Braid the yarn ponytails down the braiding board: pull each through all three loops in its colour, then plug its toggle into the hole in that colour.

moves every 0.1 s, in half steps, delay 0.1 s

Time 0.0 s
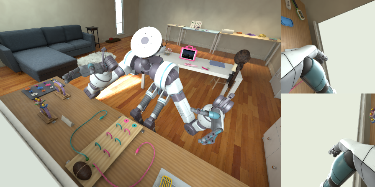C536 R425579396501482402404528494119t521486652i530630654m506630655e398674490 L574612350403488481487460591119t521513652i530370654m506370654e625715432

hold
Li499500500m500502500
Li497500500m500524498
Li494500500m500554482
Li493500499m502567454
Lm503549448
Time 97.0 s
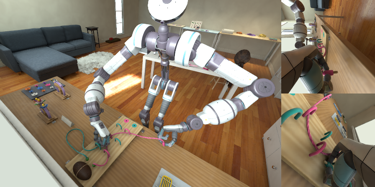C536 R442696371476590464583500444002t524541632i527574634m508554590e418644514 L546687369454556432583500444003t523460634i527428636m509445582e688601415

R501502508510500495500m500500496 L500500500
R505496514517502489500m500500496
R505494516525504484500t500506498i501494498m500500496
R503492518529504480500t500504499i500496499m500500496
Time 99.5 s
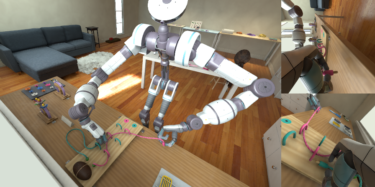C536 R441693377500600500583500444015t524533633i526583635m508554592e418638500 L546687369454556432583500444003t523460634i527428636m509445582e688601415

R500518500500490500500t500501500i500498500
R500518502t500505500i500495500
R500516502
R500510500i501495500
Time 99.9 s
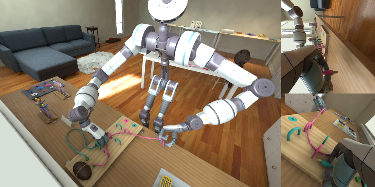C536 R442697377500600500587500451013t524535633i526581635m508554592e419638498 L546687369454556432583500444003t523460634i527428636m509445582e688601415

Ri501495500
R500506502
Rt500501500i500496500
Rt500503500i500496501
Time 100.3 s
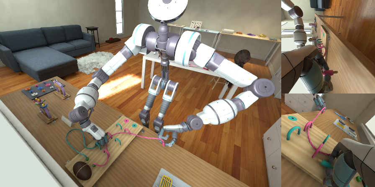C536 R442697377500600500587500451006t524539633i527575635m508554592e419638498 L546687369454556432583500444003t523460634i527428636m509445582e688601415

Ri500499501
Rt501500499
Rt501502499i500499499m500500498
Rt501504498i500496498m500499496
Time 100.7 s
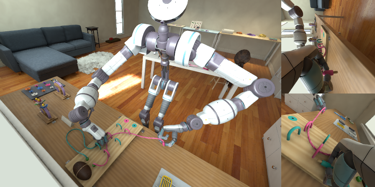C536 R442697377500600500587500451004t524540633i527573635m508554592e419638498 L546687369454556432583500444003t523460634i527428636m509445582e688601415

hold
Rt501505498i501495499m500500496
Rm500500496
R500502500m500500496
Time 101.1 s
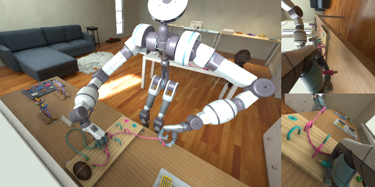C536 R442697377500600500587500451002t524540632i527572634m508554588e419638498 L546687369454556432583500444003t523460634i527428636m509445582e688601415

R502490500500506500500t500505499m500500496
R508478499500514500500
R517474493500514500500m500500496
R527480484500510500500t500503499i500498499e500496494
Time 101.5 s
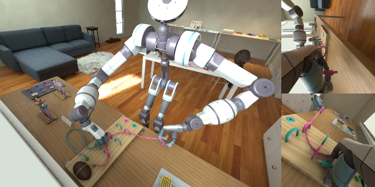C536 R442695377500600500584500446002t524540633i527572635m509554583e419638499 L546687368454556432583500444003t523460634i527428636m509445582e688601415

R544490471t501502499m500501498e508498475
R559496459m500501501
R567500455m500501502
R563500457t500502500i500498500
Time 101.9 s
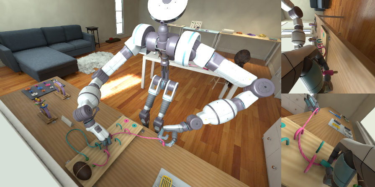C536 R451693371500600500582500443002t524541633i527571634m509555581e421639494 L546687369454556432583500444003t523460634i527428636m509445582e688601415

R550506470t500502500
R537510485t500500501i500501501m500499511
R526518502t500503501i500498501
R523520514t500504501i501496501
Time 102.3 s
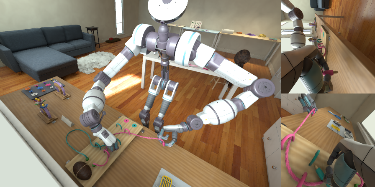C536 R462693365500600500582500443000t524543633i527570635m509554585e426640487 L546687369454556432583500444003t523460634i527428636m509445582e688601415

R520516525t500505500
R520510529t501505500i500496500
R516512523t502504500
Rt503499500i500499499
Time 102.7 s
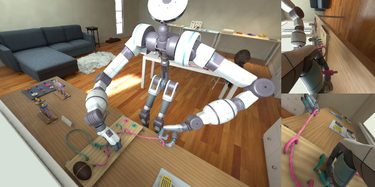C536 R467695368500600500582500443000t522548633i528566636m509554593e426642490 L546687369454556432583500444003t523460634i527428636m509445582e688601415

Rt503501500i501497499m500500498
R496512504m500500496
R498502500500500500500i500497499
Rm500500496
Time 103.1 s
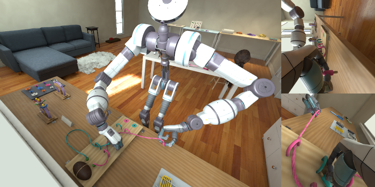C536 R468695369499600500582501443000t522550632i528565636m509554591e426642491 L546687369454556432583500444003t523460634i527428636m509445582e688601415

R500502500m500500497
Rm500500497 L500500500
hold
Rt501499499i500500499
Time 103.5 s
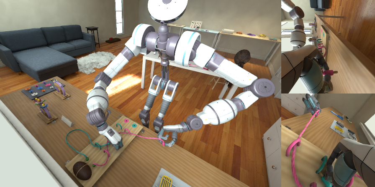C536 R468695369499600500582501443000t523549633i528565636m509554587e426642491 L546687369454556432583500444003t523460634i527428636m509445582e688601415

Rt501492501i499508500m500500502
Rt501485501i498516500m500501504
Rt501483503i498518500m500502504
Rt500486502m500500503
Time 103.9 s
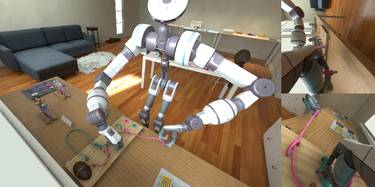C536 R468695369499600500582501443000t524543633i527572636m509554588e426642491 L546687369454556432583500444003t523460634i527428636m509445582e688601415

Rt500491500m500499503
Rt500495499i500501500
Rt500497499
Ri500499500
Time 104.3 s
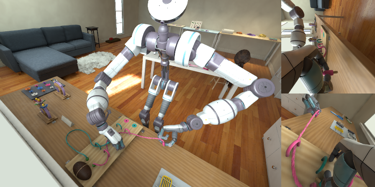C536 R468694369499600500582501443019t524530633i526585635m509554592e426642491 L546687369454556432583500444003t523460634i527428636m509445582e688601415

Rt500500499
R498498500t500501500
R496490500
R498474500t500501500
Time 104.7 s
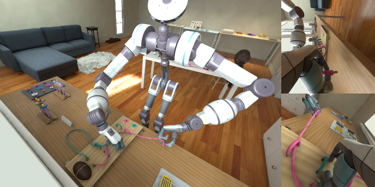C536 R468694369499600501582502443018t525530632i526584635m509554592e426642491 L546687369454556432583500444003t523460634i527428636m509445582e688601415

R498460500t500502501
R500460500
R500468500
R500480500
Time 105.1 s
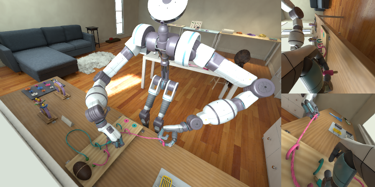C536 R468687369499600500582501443017t524532633i526584635m509554592e424640491 L546687369454556432583500444003t523460634i527428636m509445582e688601415

R500490500
R500498500
hold
hold
R488504503502508502500t500503500i500498500
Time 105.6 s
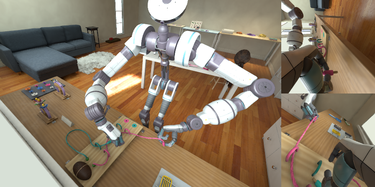C536 R468685369499600500582501443016t524532634i526584635m509554592e424639491 L546687369454556432583500444003t523460634i527428636m509445582e688601415

R476506506504518506500t500502499i500497499
R467506511507526508500t499500500i500499500
R463506513509528507500t499500499i500498499
R461512513509528507500t500504498i501495498m500500498
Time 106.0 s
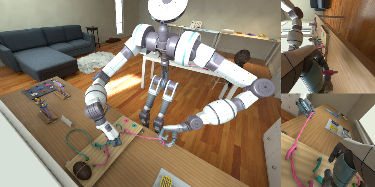C536 R464685371496600503575505434013t524534633i526582635m509554592e422639493 L546687369454556432583500444003t523460634i527428636m509445582e688601415

R465516511507524508500t500500499i500499500m500500501
R475526510504516506500t500500501i499502501
R484534507502508504500i499503501
R494534504t500500501
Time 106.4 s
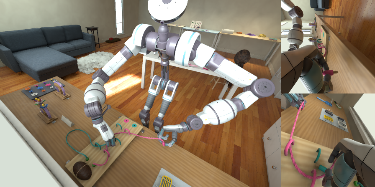C536 R456689373493599510562512423012t524535632i526580635m509554593e420639496 L546687369454556432583500444003t523460634i527428636m509445582e688601415

R498526500t500501500i500498500
R500522500500500500500t500505500i500495501
R500518502
R500510500i501495500
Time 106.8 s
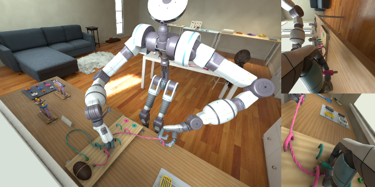C536 R455695374492599510561513422010t524536633i526580635m509554593e422641497 L546687369454556432583500444003t523460634i527428636m509445582e688601415

R500504500t500499500i501494500
Rt500497500i501494500
Ri500495500
Rt501500500i500498499
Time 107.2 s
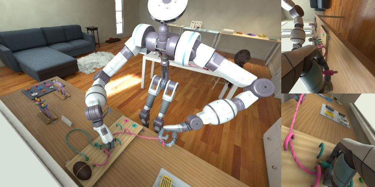C536 R455696374492599510561513422005t524538633i527573636m509554593e422642497 L546687369454556432583500444003t523460634i527428636m509445582e688601415

Rt501505499i501495497m500500497
Rt501509497i501492495m500499496
Rt502511497i502491495
Rm500500496
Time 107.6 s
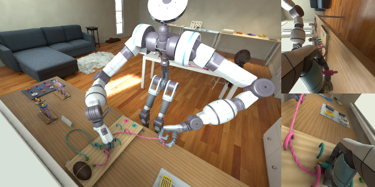C536 R455696374492599510561513422003t524539632i527570635m509554591e422642497 L546687369454556432583500444003t523460634i527428636m509445582e688601415

Rm500500496
R500500498t501510497i501491496m500500496
R498496494494498494500m500500496
R497492488487496489500
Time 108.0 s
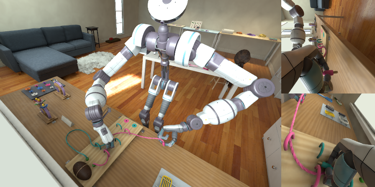C536 R455696374492599510561513422002t524539632i527570635m509553586e422641497 L546687369454556432583500444003t523460634i527428636m509445582e688601415

R499490486485492489500t502510496m500500496
R507490481487490491500
R518496479493488492500i502490495m500501497
R526500474498484496500
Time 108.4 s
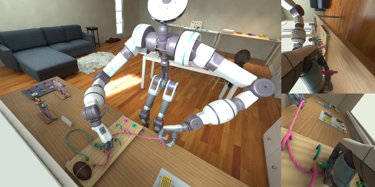C536 R456694371499600501566501425001t523540633i527570635m509553582e422643499 L546687369454556432583500444003t523460634i527428636m509445582e688601415

R528502478500480500500
R527504484500476500500m500501498e509488463
R519504491500476500500
R514502495500480500500
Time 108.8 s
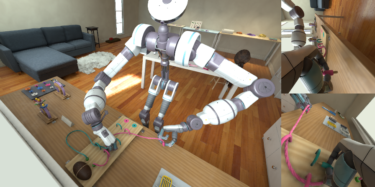C536 R461695366500600500576500435002t524540633i527570635m509555580e425642491 L546687368454556432583500444003t523460634i527428636m509445582e688601415

R508502497500488500500
hold
hold
hold
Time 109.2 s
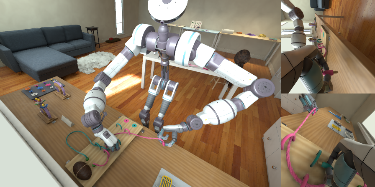C536 R463695365500600500582500443002t524540633i527570635m509555578e426641488 L546687369454556432583500444003t523460634i527428636m509445582e688601415

R509506507t502509497i502491496
R519510515i501492496
R522508520t501508498i501493497
R520502525
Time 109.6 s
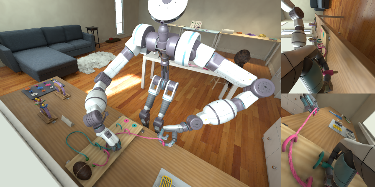C536 R466696367500600500582500443002t524540633i527570635m509555578e427642489 L546687369454556432583500444003t523460634i527428636m509445582e688601415

R518504527t501507498
R516504523t501505498i501495498
R509504511t501502499i500498499
Rt500499500i500501500
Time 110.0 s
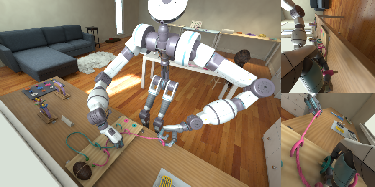C536 R469696372500600500582500443003t523540633i527570636m509555578e426644494 L546687369454556432583500444003t523460634i527428636m509445582e688601415

hold
Rt501499500i500501500
R500492500t501499500i500501500
R500474500t501497500i500503500
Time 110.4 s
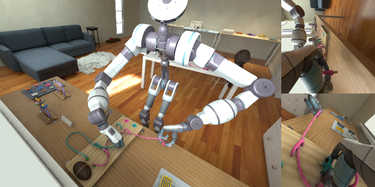C536 R469697372500600500582500443005t523538633i527572636m509555578e426644494 L546687369454556432583500444003t523460634i527428636m509445582e688601415

R500454500500500502500t501493501i499509499m500499504
R500446500498500504500t500492500i498513499m500498508
R502452502492500505500t500497500i498513499m500498509
R502466504490500507500t500501499i499505500m500500508
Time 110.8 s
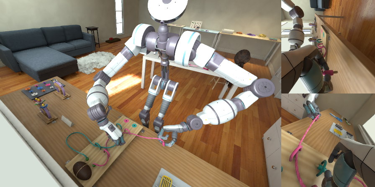C536 R469687372498600498582500442017t524530634i526582635m509554584e424641494 L546687369454556432583500444003t523460634i527428636m509445582e688601415

R502482504t500503500i500499500m500501506
Rm500501505
hold
Ri500499500
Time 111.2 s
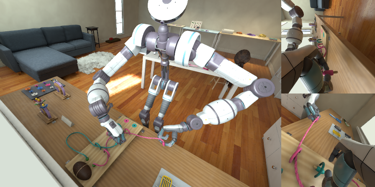C536 R470684372496600495582501442016t524533633i526584635m509554592e422640495 L546687369454556432583500444003t523460634i527428636m509445582e688601415

hold
R500500500498500500500
R502500504494500502500t500502500i500497501
R505500512488500507500t501500499i500499500
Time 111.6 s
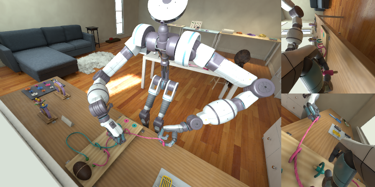C536 R470684372496600494582500442015t524533634i526583635m509554593e422641496 L546687369454556432583500444003t523460634i527428636m509445582e688601415

R510500521483500513500t501504499i501496499m500500498
R512502527477500518500t500502500i500499500m499500500
R514504525473500518500t500501499i500497499
R512510521471502518500t501504498i501495498m500500497
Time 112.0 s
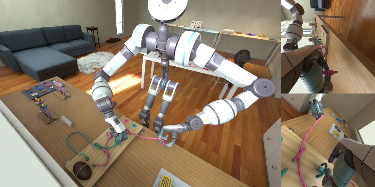C536 R471684376485597480582501442011t524536633i526580635m508554592e420643503 L546687369454556432583500444003t523460634i527428636m509445582e688601415

R511518517473502518500t500499500i500500501m500500501
R509526513473502520500t500500501i500502501
R507528510475502518500
R505530508481502513500
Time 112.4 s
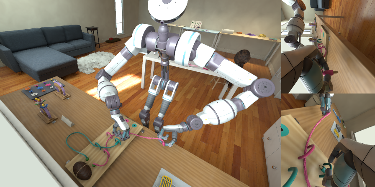C536 R473687379472588462581500441010t524536633i526580635m508554593e422648514 L546687369454556432583500444003t523460634i527428636m509445582e688601415

R502530504488502507500
R500530498
R498528496498500502500t500503500i500497500
R498526496t500505500i500495500
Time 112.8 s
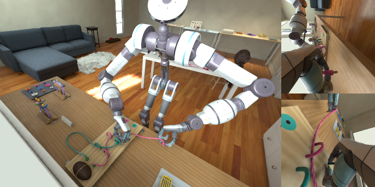C536 R473693379468584456580499440010t524537633i526580635m508554593e425652520 L546687369454556432583500444003t523460634i527428636m509445582e688601415

R498520498
Ri501496500
Rt500502500i501496501
Rt500502500
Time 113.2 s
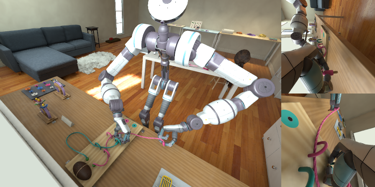C536 R473695378468583455580499440003t525541633i527576635m508554593e426653520 L546687369454556432583500444003t523460634i527428636m509445582e688601415

Rt499503500i500496501
Rt500503500i500496500
Rt500504500i500496500
Rt500504500i500495501
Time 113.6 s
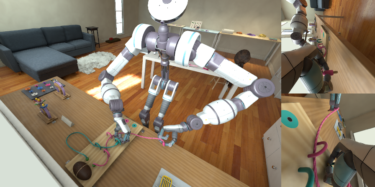C536 R473695378468583455580499440000t524544633i527573635m508554593e426653520 L546687369454556432583500444003t523460634i527428636m509445582e688601415

Rt500499500
Rt500501498i500498499m500500499
R496508504506500498500t501505497i501496497m501500496
R501502512513498491500t501509495i501493495
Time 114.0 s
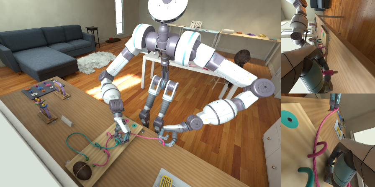C536 R473695378468584456580499440000t524545633i527571634m508554593e426653520 L546687369454556432583500444003t523460634i527428636m509445582e688601415

R507494517521496486500i501494497m500500496
R511490519527496482500t501507497i502493497m500500496
R515488519529498480500i501493497m500500496e482474471
R520494523530498478500m500500496
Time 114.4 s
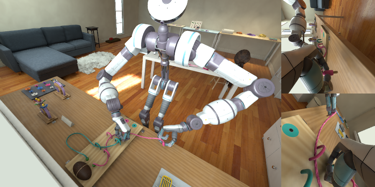C536 R475695382478593469581500442000t524548631i528570634m509554587e423650517 L546687369454556432583500444003t523460634i527428636m509445582e688601415

R520498523530500478500i501492497m500500496
R522500522530500478500
R520502521529500480500t501507497m500500496
R517508519525498484500
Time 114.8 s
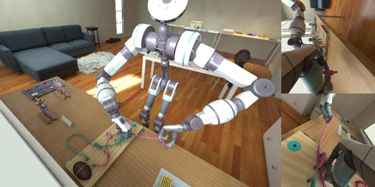C536 R480695388493599490581499442000t524548632i528569635m509554583e421647512 L546687369454556432583500444003t523460634i527428636m509445582e688601415

R511510513517500489500t501504499i501496498m500500499
R504508506t500499500i500501500m500500502
hold
Rt500498500i500501500
